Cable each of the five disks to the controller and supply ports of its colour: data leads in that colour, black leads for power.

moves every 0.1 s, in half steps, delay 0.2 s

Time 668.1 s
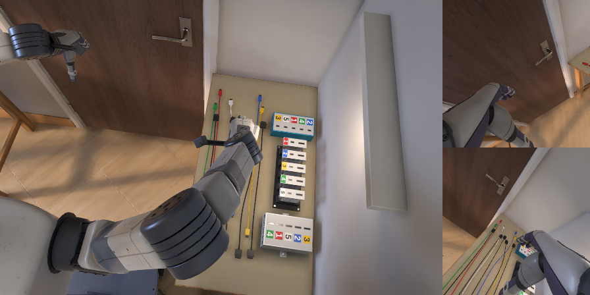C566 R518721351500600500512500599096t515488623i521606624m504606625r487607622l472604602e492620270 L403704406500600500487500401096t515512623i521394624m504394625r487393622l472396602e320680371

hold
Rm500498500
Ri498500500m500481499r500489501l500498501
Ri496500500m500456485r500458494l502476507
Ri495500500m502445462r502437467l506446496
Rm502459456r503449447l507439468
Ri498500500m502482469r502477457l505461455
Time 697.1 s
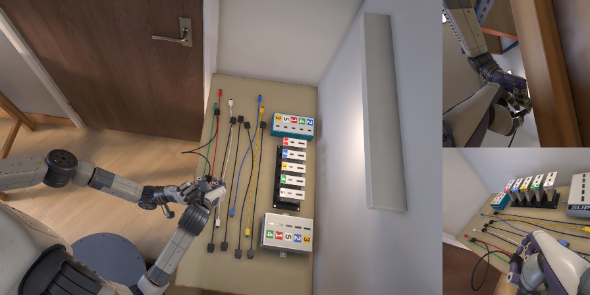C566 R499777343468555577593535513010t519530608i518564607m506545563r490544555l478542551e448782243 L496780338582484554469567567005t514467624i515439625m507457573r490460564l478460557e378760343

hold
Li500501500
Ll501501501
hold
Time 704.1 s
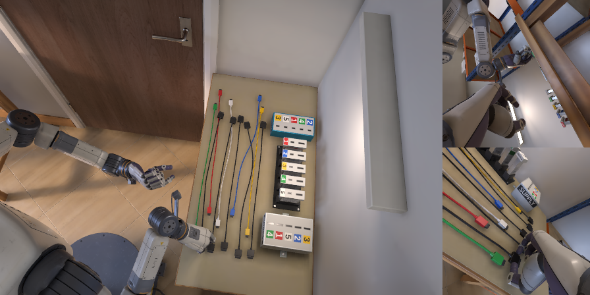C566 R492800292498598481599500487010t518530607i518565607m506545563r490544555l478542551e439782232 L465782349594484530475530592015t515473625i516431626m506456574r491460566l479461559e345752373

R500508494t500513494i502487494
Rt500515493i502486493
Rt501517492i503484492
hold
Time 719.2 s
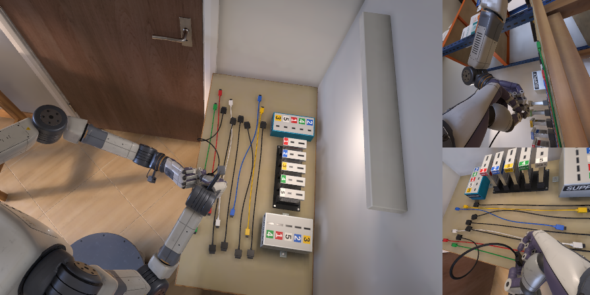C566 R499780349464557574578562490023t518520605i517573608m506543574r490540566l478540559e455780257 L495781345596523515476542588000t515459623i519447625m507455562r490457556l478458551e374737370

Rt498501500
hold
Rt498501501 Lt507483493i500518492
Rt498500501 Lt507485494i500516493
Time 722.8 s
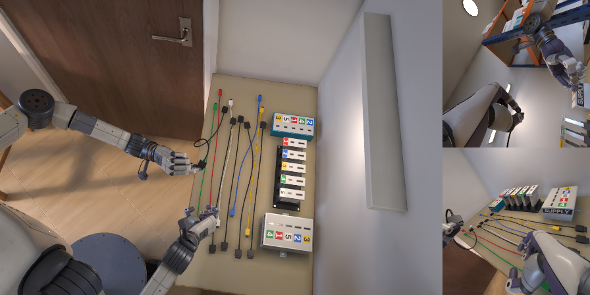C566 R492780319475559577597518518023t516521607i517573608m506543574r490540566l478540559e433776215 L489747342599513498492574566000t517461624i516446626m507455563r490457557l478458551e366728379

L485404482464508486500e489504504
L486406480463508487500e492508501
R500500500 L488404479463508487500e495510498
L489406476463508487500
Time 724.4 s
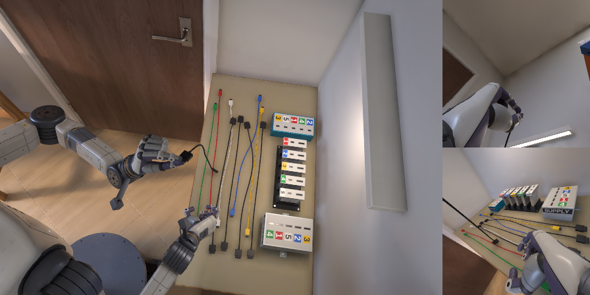C566 R492780319474559577597519518023t516521607i517573608m506543574r490540566l478540559e433777215 L481680320595473486524595478000t515460624i516446625m507455563r490457557l478458551e377735369

Lt501496499i501503499
Lt501494498i501505498
Lt500498501i500500502m499501511r500503510l501503509
hold
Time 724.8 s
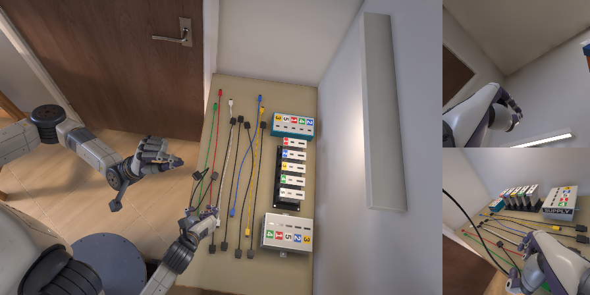C566 R492780319474559577597519518023t516521607i517573608m506543574r490540566l478540559e433776215 L481680320595473486524595478000t515459624i517448624m507455563r490457556l478458551e377734369

Lt501500500
Lt501491497i501509497m500500502r500500501l500500501
Lt502486495i502512495m500500497r500500497l500500497
Lt501493499i501503499l501500497
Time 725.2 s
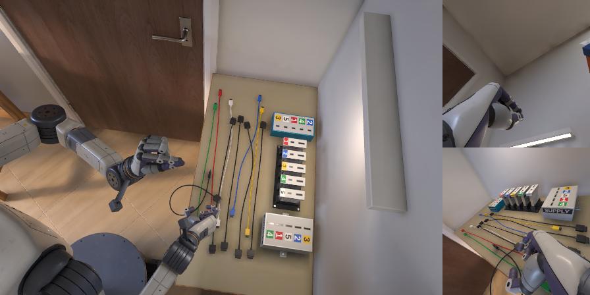C566 R492780319474559577597519518023t516521607i517573608m506543574r490540566l478540559e433776215 L481680320595473486524595478000t515460625i517449625m506456573r490460566l479461560e377734369

Lt501496499i500499500m500500497r500499498
Lt501497499i500498500m501500500r500499500l500499500
Lm500500502r500500502l500500501
Li500498500m500500503l500500502
Lm500500503r500500502
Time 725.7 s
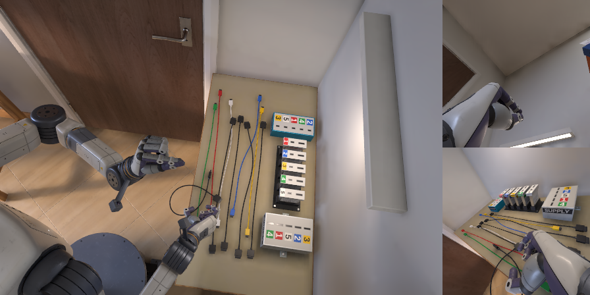C566 R492780319474559577597519518023t516521607i517573608m506543574r490540566l478540559e433776215 L481680320595473486524595478000t514461625i517450625m506456572r490460564l479461558e377734369

hold
Lr500500501l500500501
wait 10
Lt501497499
hold
hold
hold
Lt500496499
hold
hold
Lt501497499
hold
hold
Lt500496499
Li500499500
hold
Li500498500
Lt501497499
hold
hold
Lt501496499
Li500499500
hold
Ll500500499
Li500498500
hold
hold
hold
hold
hold
Lt500497499
hold
hold
hold
Lm500500499
Lr500500499
hold
hold
hold
hold
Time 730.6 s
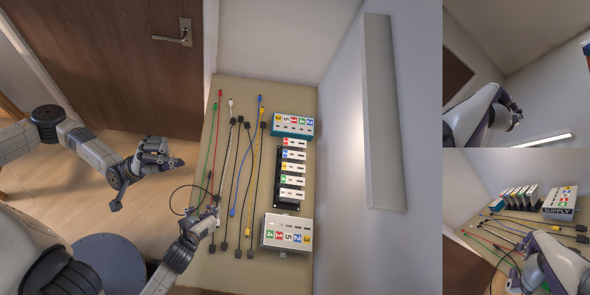C566 R492780319474559577597519518023t516521607i517573608m506543574r490540566l478540559e433776215 L481680320595473486524595478000t514462625i518450625m506456573r490460565l479461558e377734369

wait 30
R492506497492496490500
R485514495486492480500 Lt500501499i499493501r500500501
R477524492478488470500 Lt501508499i499486501m500500501l500500501
R474528489474484465500 Lt500512500i498481502
R472532487469482458500 Lt500510500i498488499
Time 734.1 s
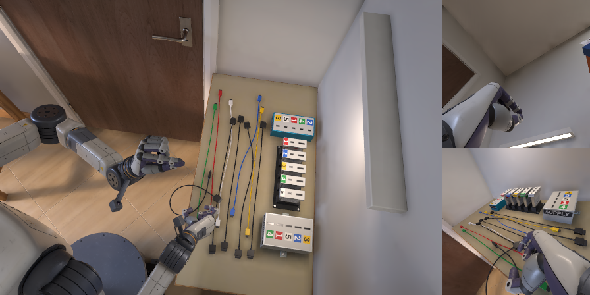C566 R490783318478568570597509521023t516521607i517573608m506543574r490540566l478540559e432776213 L481680320595473486524595478000t514463624i517446627m506456573r490460565l479461559e377734369

R470534488467480455500 Lt500505500
R469534491465480454500e485492484
R469532491462480452500e487494488 Lt501500500
R471530492462480452500
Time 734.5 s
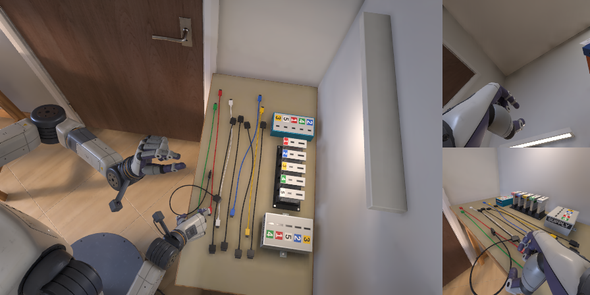C566 R484790315494586550593487535023t516521607i517573608m506543574r490540566l478540559e429774209 L481680320595473486524595478013t514473624i515434626m506456574r490460566l478461559e377734369

R474532493463478454500 Lt500499500
R476532494463478454500
R477530496463478454500
R480528499461478455500
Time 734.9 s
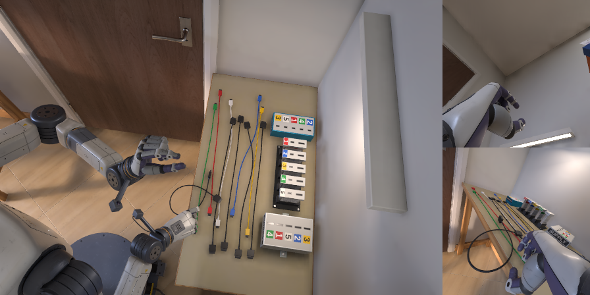C566 R480797312518595526579470554023t516521607i517573608m506543574r490540566l478540559e426773208 L481680320595473486524595478012t515472624i515434626m506456574r490460566l478461559e377734369

R486526501460476458500
R499520509459476460500
R516508519457476467500
R547480538463482487500
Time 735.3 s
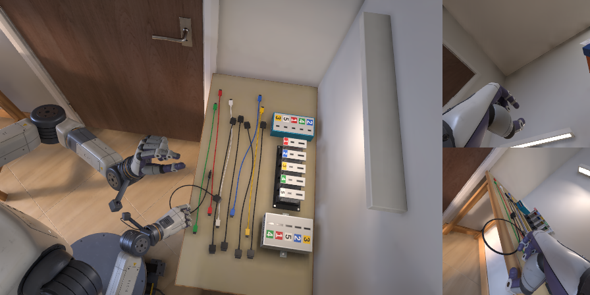C566 R478802312543590505559467574023t516521607i517573608m506543574r490540566l478540559e426774210 L481680320595473486524595478012t515472624i515434626m506456574r490460566l478461559e377734369

R577452554471490507500e613530598
R596438564481498522500e622524620
R598440565486502529500
R589454558490504530500
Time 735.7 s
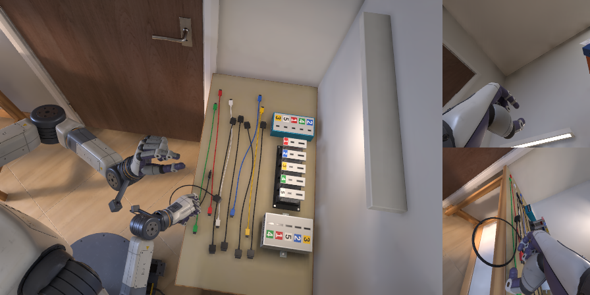C566 R491795321544589490552484584023t516521607i517573608m506543574r490540566l478540559e446779227 L481680320595473486524595478012t515472624i515434626m506456574r490460566l478461559e377735369

R575474548492504524500
R549502532496502517500
R527520520497500510500
R511520506 Lt500499500
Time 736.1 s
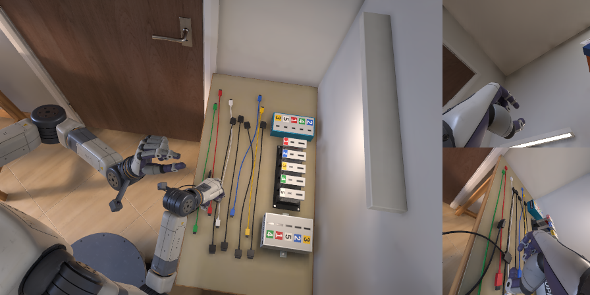C566 R506789330527595483555499583023t516521607i517573608m506543574r490540566l478540559e461778246 L481680320595473486524595478012t515472624i515434626m506456574r490460566l478461559e377735369

hold
R500502500
hold
hold
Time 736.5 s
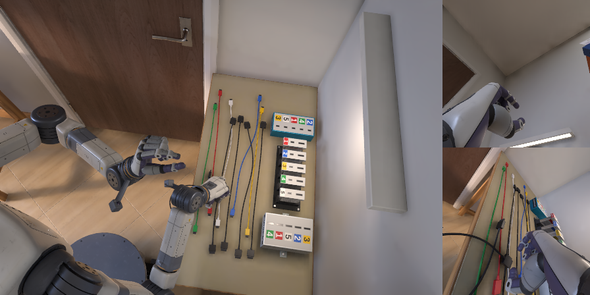C566 R507792331526595483555500583023t516521607i517573608m506543574r490540566l478540559e461778247 L481680320595473486524595478011t515471624i515434626m506456574r490460566l478461559e377735369

hold
R500510500500502500500
R500522500500504500500
R498530501500504500500
R498530501
R500526500500502500500
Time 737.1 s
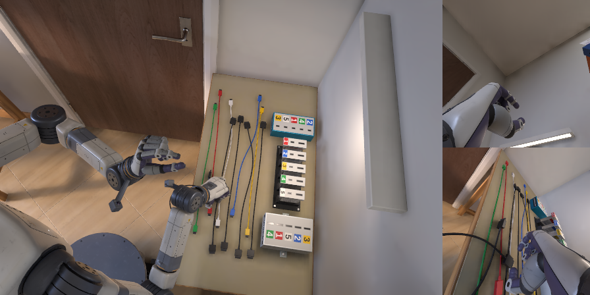C566 R508795331526595482557500583023t516521607i517573608m506543574r490540566l478540559e459779246 L481680320595473486524595478011t515471624i515434626m506456574r490460566l478461559e377735369

R500520500
R500514500
R500510500
R500508500
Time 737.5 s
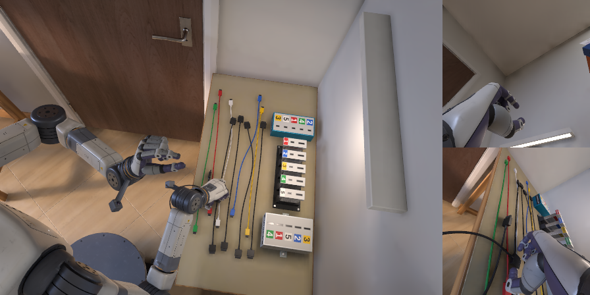C566 R507799331525595482557500582023t516521607i517573608m506543574r490540566l478540559e458779245 L481680320595473486524595478011t515471624i515434626m506456574r490460566l478461559e377735369

hold
hold
Rt501505500i500495500
hold
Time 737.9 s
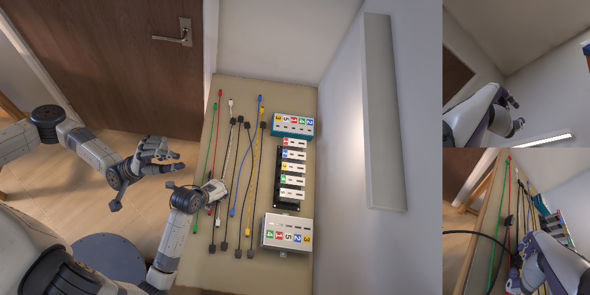C566 R507800331525595482557500582023t516521606i517573608m506543574r490540566l478540559e458779245 L481680320595473486524595478011t515471624i515434626m506456574r490460566l478461559e377735369

Ri500495500
Rt501503500i501495500
Ri501495500
Rt501502500i501495500
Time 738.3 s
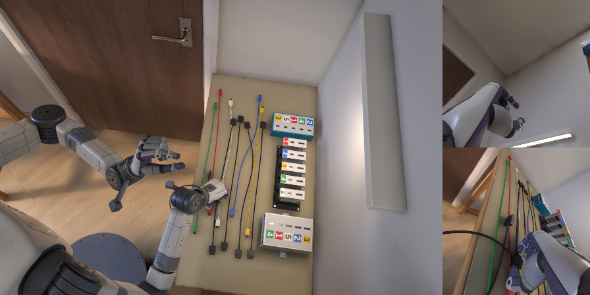C566 R507800331525595482557500582017t516524607i517569608m506543574r490540566l478540559e458780245 L481680320595473486524595478011t515471624i515434626m506456574r490460566l478461559e377735369

Rt501503500i500499500
Rt501504500
hold
Rt501504499
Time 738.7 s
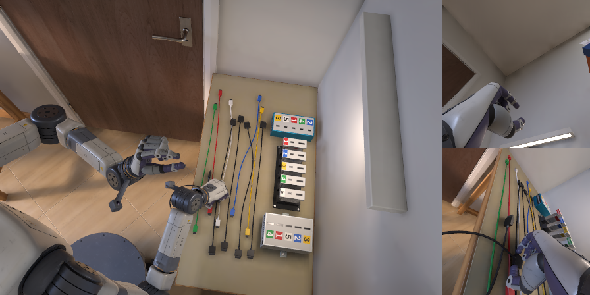C566 R507800331525595482557500582014t517526607i517567608m506543574r490540566l478540559e458780245 L481680320595473486524595478011t515471624i515434626m506456574r490460566l478461559e377735369

Rt501504499
hold
Rt500499500
Rt500503498i501493498m500500499r500500499l501500499
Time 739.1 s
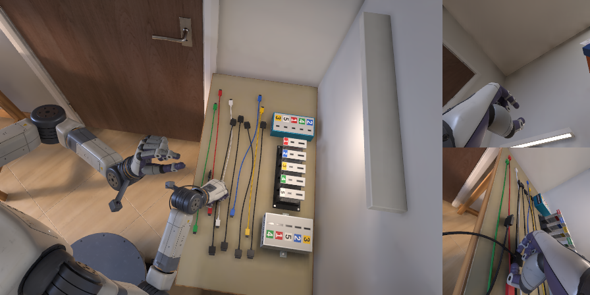C566 R507800331525595482557500582010t517530606i517567608m506543574r490540566l478540559e458780245 L481680320595473486524595478011t515471624i515434626m506456574r490460566l478461559e377735369

Rt501510495i502487494m500500497r500500497l501500498
Rt501516493i503483492l501500497
Rt502515493m500500497r500500497
R499500498m500500497r500500497l500500498
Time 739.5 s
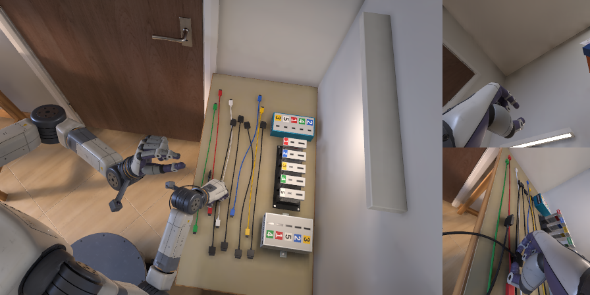C566 R507800331525595482557500582009t518531606i517566607m506543571r490540564l479540557e458780245 L481680320595473486524595478011t515471624i515434626m506456574r490460566l478461559e377735369

R499496498i503483492m500500497r500500497l500500498
R500490500t501515493m500500497r500500497l500501498
R502484499m500500497r500501497l501501498
R500480500
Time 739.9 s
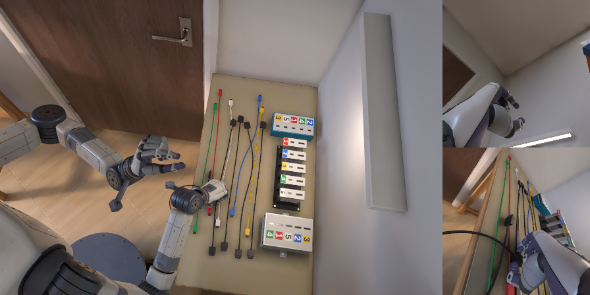C566 R507800331525595482557500582009t519531606i517566608m506544568r490540560l479540555e458779245 L481680320595473486524595478011t515471624i515434626m506456574r490460566l478461559e377735369

R500482500t501516492m500500497r500501498l500501498
R500488500
hold
Rm500501498r500501499l500501499
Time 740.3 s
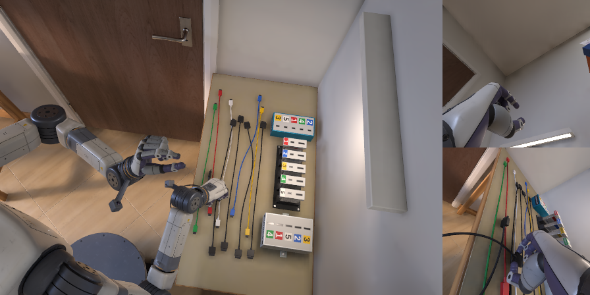C566 R507796331525595482557500582009t519531607i517565608m506544564r490541558l479541552e459779246 L481680320595473486524595478011t515471624i515434626m506456574r490460566l478461559e377735369

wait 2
R501480502503504501500m500501500r499501499
R501462504504508505500
R502456506508516510500
R502464506511522513500
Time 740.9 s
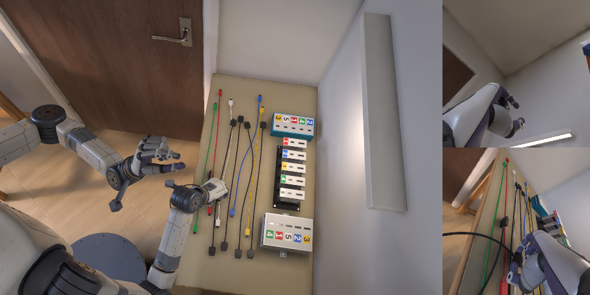C566 R507794331525595483559500581009t519531607i517565608m506545562r490542556l478542551e459779248 L481680320595473486524595478011t515471624i515434626m506456574r490460566l478461559e377735369

R502476506514528514500
R503484507514528514500
R503492507513528516500
R502496506513528516500
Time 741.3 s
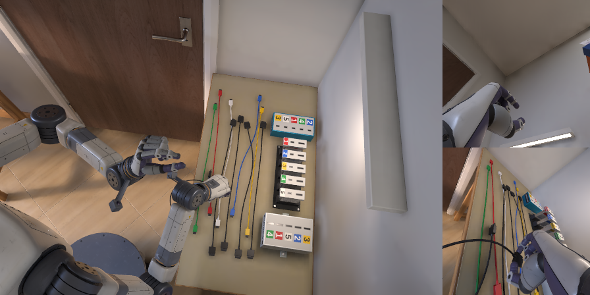C566 R507788332514598488571499571010t519531607i517565608m506545563r489542556l478542551e457780255 L481680320595473486524595478011t515471624i515434626m506456574r490460566l478461559e377735369

R504498505515528516500
R503500503514528514500
R501500504514528514500e494500511
R500502506514528514500e505498502
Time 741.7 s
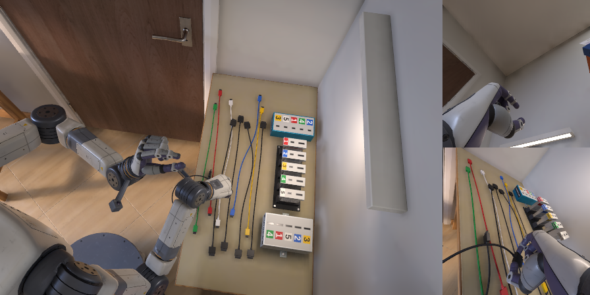C566 R508787334501600496583501556010t519531607i517565608m506545563r489542556l478542551e454781260 L481680320595473486524595478011t515471624i515434626m506456574r490460566l478461559e377735369

R504504505514528514500
R503506503513528516500e500500504
R501506504513528516500e506498498
R501504504514528514500e512496491
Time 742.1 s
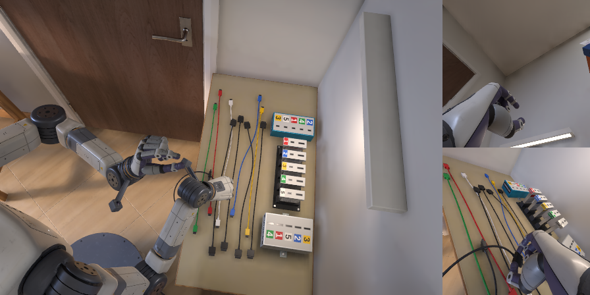C566 R508787335491599507592505538010t519531607i517565608m506545563r489542556l478542551e453781261 L481680320595473486524595478011t515471624i515434626m506456574r490460566l478461559e377735369

R501506504515528516500e508498493
R501508502515528516500
R501506502513528516500e496502501
R498506505513528516500e501500497
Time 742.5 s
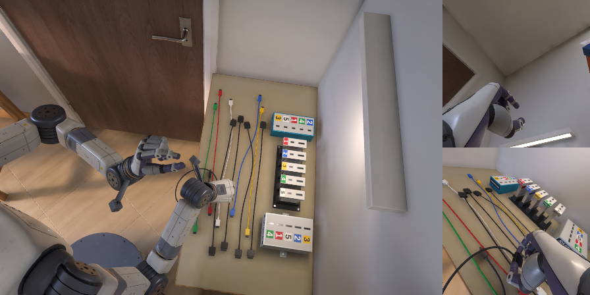C566 R508788336483597519597513521010t519531607i517565608m506545563r489542556l478542551e454780260 L481680320595473486524595478011t515471624i515434626m506456574r490460566l478461559e377734369

R500504504515528516500
R499506503515526516500e495502498
R497504503515526518500e501500491
R497502503515526518500e508498486
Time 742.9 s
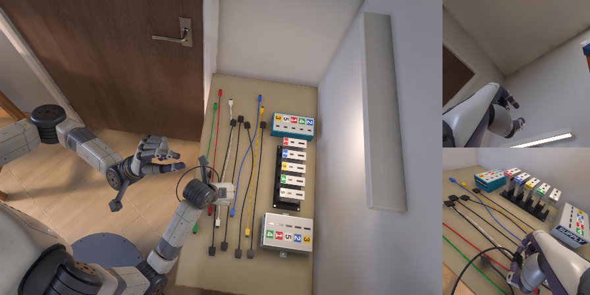C566 R507789338478592533597523503010t519531607i517565608m506545563r489542556l478542551e453781260 L481680320595473486524595478011t515471624i515434626m506456574r490460566l478461559e377734369

R496500501515526518500e505500490
R494500502515524518500
R492496501516522519500e492504497
R490494502519522521500e496502491
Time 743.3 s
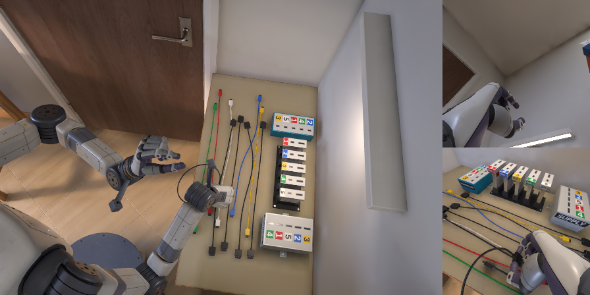C566 R506790339474585547593535489010t519531607i517565608m506545563r489542556l478542551e454781259 L481680320595473486524595478011t515471624i515434626m506456574r490460566l478461559e377735369

R489490498519518522500e494502490
R484484498519516522500e492504490
R480474497521510522500e497502486
R475468497521502522500e498502484
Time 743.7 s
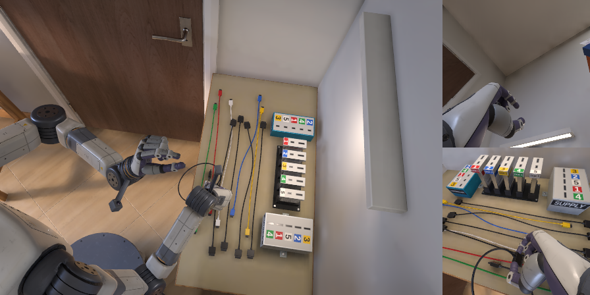C566 R504788339470573561585550482010t519531607i517565608m506545563r489542556l478542551e452781257 L481680320595473486524595478011t515471624i515434626m506456574r490460566l478461559e377734369

R477468496520496518500e505498481
R481472495513494512500e514496475
R490482495507494506500e516496481
R496494500503496503500e507498491
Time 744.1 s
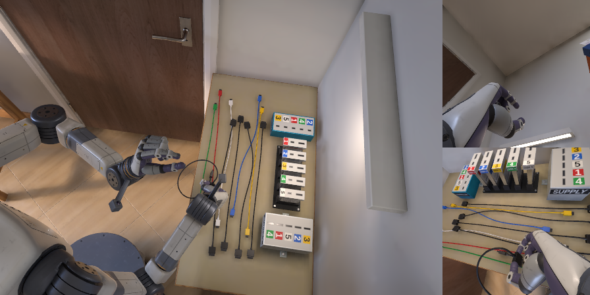C566 R499781339462560571577563488010t519531607i517565608m506545563r489542556l478542551e453781253 L481680320595473486524595478011t515471624i515434626m506456574r490460566l478461559e377734369

hold
hold
hold
hold
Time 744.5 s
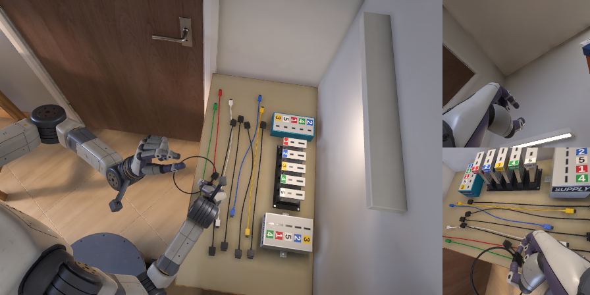C566 R498779339460557572576564492010t519531607i517565608m506545563r489542556l478542551e454781252 L481680320595473486524595478011t515471624i515434626m506456574r490460566l478461559e377735369

hold
hold
hold
hold
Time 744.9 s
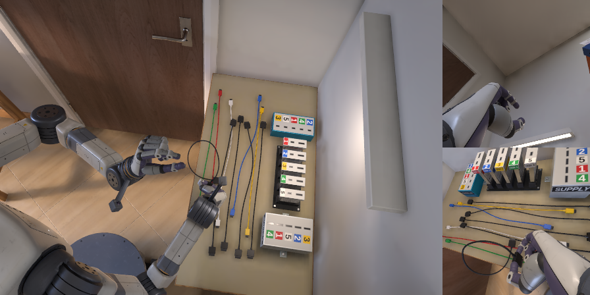C566 R498780339460557571576564492009t519531607i517565608m506545563r489542556l478542551e454781252 L481680320595473486524595478011t515471624i515434626m506456574r490460566l478461559e377735369

hold
hold
hold
hold
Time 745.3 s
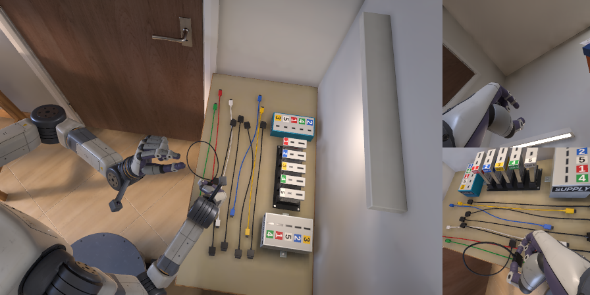C566 R498780339460557571576564492009t519531607i517565608m506545563r489542556l478542551e454781252 L481680320595473486524595478011t515471624i515434626m506456574r490460566l478461559e377735369

hold
hold
hold
hold
